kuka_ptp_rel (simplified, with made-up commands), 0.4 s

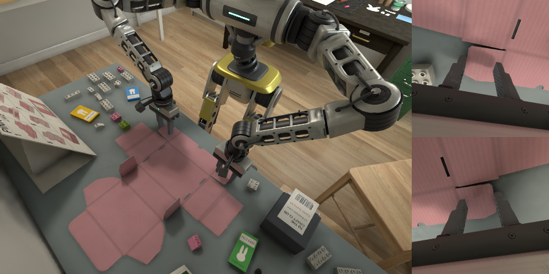R joints 92 31 -123 113 72 -55 94, 377 -104 29, 10 7 -99, -10 -99 -8, 45. L joints 91 46 -122 109 77 -54 61, 407 188 28, 8 -8 -99, -11 -99 8, 45. Torso joints 413. Base. Camera 764 325 699, -52 -33 -79, -58 81 5

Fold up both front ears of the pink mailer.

R: PTP_REL {A1 0.52, A2 0.90, A3 0.46, A4 0.69, A5 0.54, A6 -0.59, A7 -0.63}
R: GRIP(44.3)
L: PTP_REL {A1 0.54, A2 0.89, A3 0.42, A4 0.52, A5 0.56, A6 -0.70, A7 -0.74}
L: GRIP(44.2)
